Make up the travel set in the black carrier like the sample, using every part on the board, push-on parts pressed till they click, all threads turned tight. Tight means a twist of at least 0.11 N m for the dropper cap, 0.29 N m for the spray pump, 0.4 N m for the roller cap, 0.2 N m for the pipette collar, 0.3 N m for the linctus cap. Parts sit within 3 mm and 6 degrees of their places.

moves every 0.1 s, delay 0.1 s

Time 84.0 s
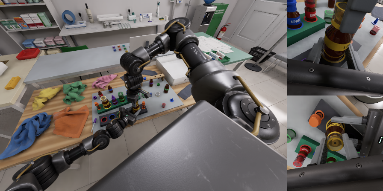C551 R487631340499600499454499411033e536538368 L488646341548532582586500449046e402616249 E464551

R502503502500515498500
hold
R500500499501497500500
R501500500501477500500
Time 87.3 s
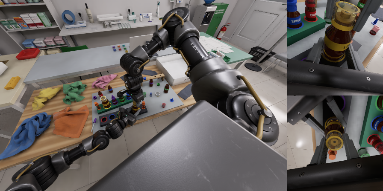C551 R488632340500600500438500579033e533531366 L488646341548531582586500449046e401616248 E464551

R500500500500511500500
R500500500500531500500
R500500500500547500500
R499500500500553500500
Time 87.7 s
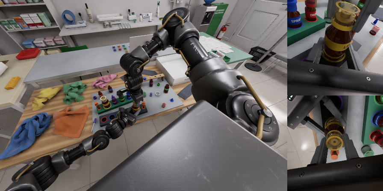C551 R488632340500600500462500593033e534532366 L488646341548531582586500449046e401616249 E464551

R499500501500554500500e500502500
R499500501501553500500
R499501502501553500500
R500501502501554501500
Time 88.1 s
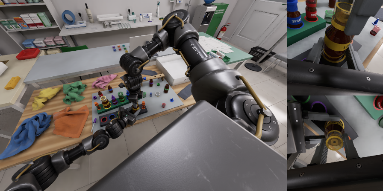C551 R488632340501600499535501594033e534533366 L488646342548532582586499449046e401616249 E464551

R500501503502554501500e501502500
R500501504502554500500
R500501504502555500500
R501501504502554500500
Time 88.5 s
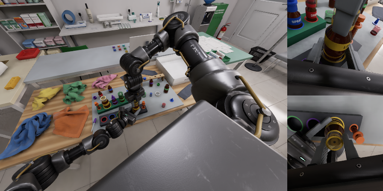C551 R488632339500600498590501544033e535534367 L488645342548532582586500449046e402616249 E464551

R502501504502554499500e501501501
R502501504502554499500e499500500
R502501504502554499500e500501500
R503501504502553498500
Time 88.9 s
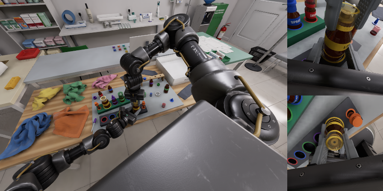C551 R487632339499600498598500478033e535535367 L488646342548532582586500449046e402616249 E464551

R503501504502553498500
R504501504502554498500
R504501504502551498500e499501500
R504501503502545498500e498499500
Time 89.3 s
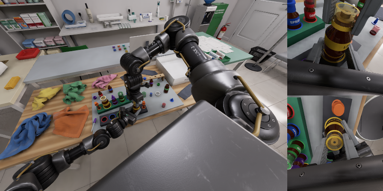C551 R487632339498600498549499413033e536537367 L489645342549532581586501449046e402616249 E464551

R504501503502538498500
R504501502502530498500
R504501502502522498500
R505501502501517498500
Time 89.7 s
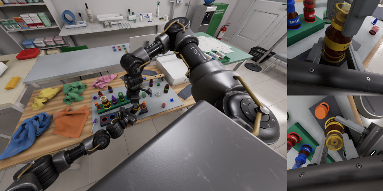C551 R487632340498600499505499400033e536538367 L489646341549531581586501448046e402616249 E464551

R504500502501511498500
hold
hold
hold
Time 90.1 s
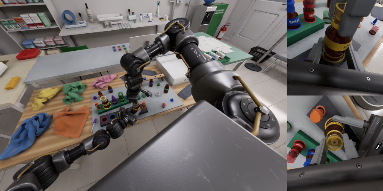C551 R487632340498600498488498401033e536538367 L489646341549531581586501448046e402616249 E464551

R504501501502507498500
R504501501501514498500
R504501501501517498500
R504501501501517498500
